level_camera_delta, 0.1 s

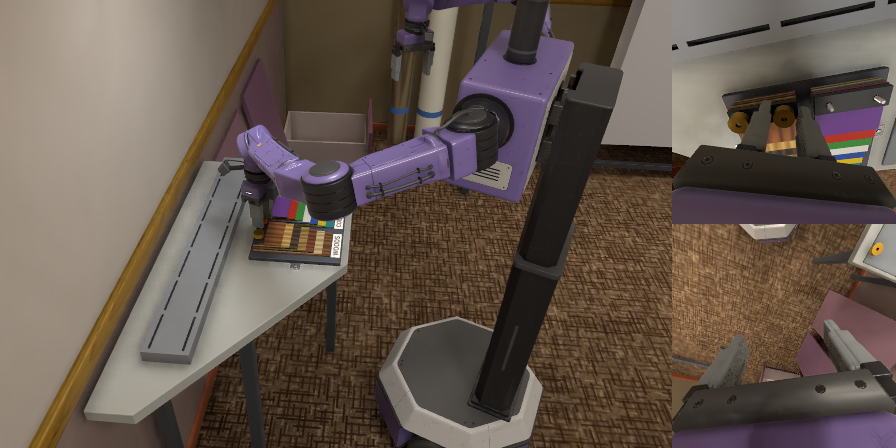R 233 677 1554, 0 100 0, -91 0 -42, 94. L -164 872 1106, 0 100 0, 42 0 91, 33. Base. Camera 935, 1 63 78, 100 -2 0

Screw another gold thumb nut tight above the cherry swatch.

R500500500 L500500500500427500500 B500500500
